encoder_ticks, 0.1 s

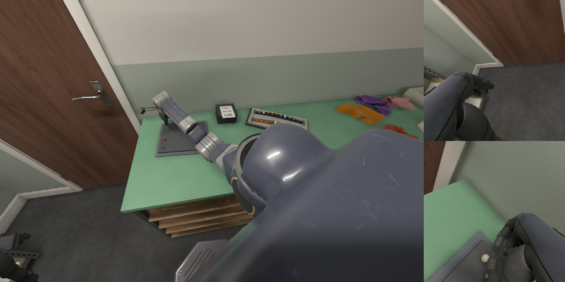R joints 23 58 -26 46 8 -66 23, 703 -370 45, -1 0 -100, 90 -44 -1, 6, tips 18 32 106, 18 63 108, 6 43 74, -10 40 66, -21 39 60. L joints 60 54 -67 124 40 -98 38, 442 220 150, 0 0 -100, -100 0 0, 96, tips 15 12 123, 21 -106 124, 4 -106 125, -13 -107 122, -28 -104 102. Torso joints 559. Base. Head -50 48. Camera 85 -60 598, 43 -51 -75, -76 -65 0
2314,2707,1757,2566,2140,1299,2310,6,18,32,106,18,63,108,6,43,74,-10,40,66,-21,39,60,2736,2658,1280,3459,2499,929,2477,96,15,12,123,21,-106,124,4,-106,125,-13,-107,122,-28,-104,102,559,0,0,2048,1483,2596

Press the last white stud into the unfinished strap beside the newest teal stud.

2315,2698,1757,2566,2136,1311,2312,6,18,32,106,18,62,108,6,44,73,-10,41,65,-21,39,60,2737,2658,1280,3459,2499,930,2477,96,15,12,123,21,-106,124,4,-106,125,-13,-107,122,-28,-104,102,559,0,0,2048,1484,2596
